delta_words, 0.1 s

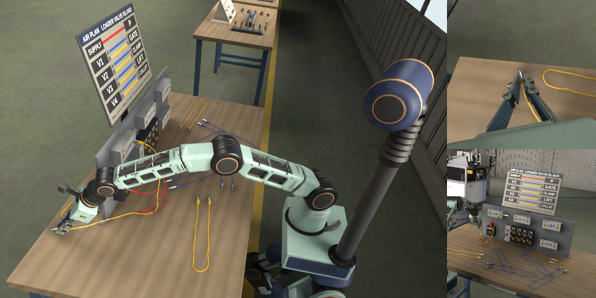R -431 922 754, -59 80 4, -16 -16 97, 11. Base. Camera 955, 6 59 81, 99 -11 0

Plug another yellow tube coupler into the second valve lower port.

R right 18 up 45 near 3 cw 1 close 11 B500500500
